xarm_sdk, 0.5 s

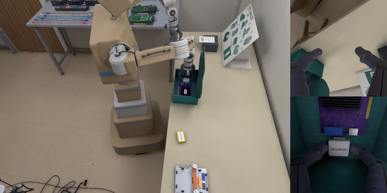R 425 -102 820, 0 0 -100, -96 27 0, 42, tips 0 -29 146, 0 29 146. L 410 153 941, 18 -18 -97, 71 71 0, 65, tips 0 41 146, 0 -41 147. Base. Camera 131 -1013 1822, 0 63 -78, 99 -10 -9
right.set_servo_cartesian([425.0, -101.9, 820.0, 180.0, -0.1, -105.8])
right.set_gripper_position(280)
right.move_thumb(0.0, -28.8, 145.8)
right.move_index(0.0, 29.3, 146.5)
left.set_servo_cartesian([409.5, 152.7, 940.8, 179.9, 14.9, 134.9])
left.set_gripper_position(441)
left.move_thumb(0.0, 41.0, 146.1)
left.move_index(0.0, -41.0, 146.8)
base.move(0.0, 0.0, 0.0)

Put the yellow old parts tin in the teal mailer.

right.set_servo_cartesian([424.0, -103.2, 820.0, 180.0, -0.1, -105.8])
right.set_gripper_position(330)
right.move_thumb(0.0, -32.3, 145.8)
right.move_index(0.0, 32.5, 146.5)
left.set_servo_cartesian([409.6, 152.6, 940.8, 179.9, 14.9, 134.9])
left.set_gripper_position(440)
left.move_thumb(0.0, 41.6, 146.1)
left.move_index(0.0, -40.6, 146.8)
